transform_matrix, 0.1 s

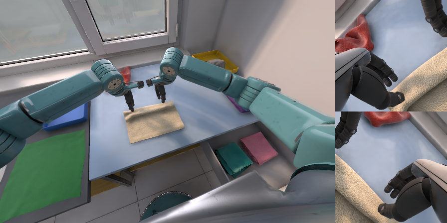R 583 -132 761, -26 4 -96, 96 5 -26, 23, tips 15 28 124, 21 66 125, 4 66 125. L 583 12 762, -27 -3 -96, -96 5 26, 24, tips 15 -27 125, 21 -66 125, 4 -66 125. Base. Head -20 54. Camera 203 -25 1203, 55 -20 -81, -34 -94 0
right matrix: -0.036 0.965 -0.261 0.583 0.998 0.048 0.042 -0.132 0.053 -0.259 -0.964 0.761; gripper: 0.023; thumb: 0.015 0.028 0.124; index: 0.021 0.066 0.125; middle: 0.004 0.066 0.125
left matrix: -0.041 -0.963 -0.266 0.583 -0.998 0.052 -0.033 0.012 0.046 0.264 -0.963 0.762; gripper: 0.024; thumb: 0.015 -0.027 0.125; index: 0.021 -0.066 0.125; middle: 0.004 -0.066 0.125
base: 0.000 0.000 0.000
head: -0.351 0.951

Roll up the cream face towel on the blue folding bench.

right matrix: -0.035 0.953 -0.301 0.590 0.998 0.049 0.039 -0.130 0.052 -0.299 -0.953 0.761; gripper: 0.025; thumb: 0.015 0.027 0.124
left matrix: -0.038 -0.951 -0.307 0.591 -0.998 0.050 -0.031 0.010 0.045 0.305 -0.951 0.762
